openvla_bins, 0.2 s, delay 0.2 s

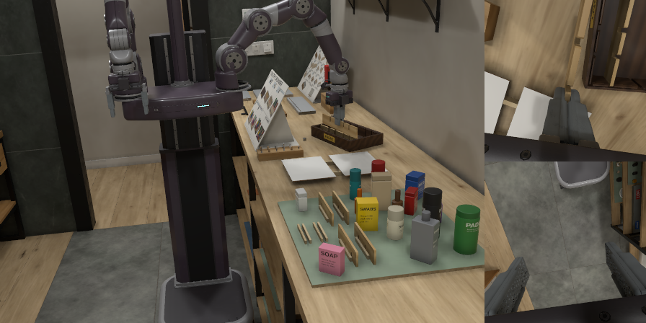R -359 -160 1646, 7 94 34, 99 -10 8, 94. L 382 -156 2034, 7 94 33, 94 -17 30, 5. Base. Camera 705, -7 -94 -34

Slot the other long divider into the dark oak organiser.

128 128 128 128 128 128 255 141 116 160 127 123 125 0 128 128 128
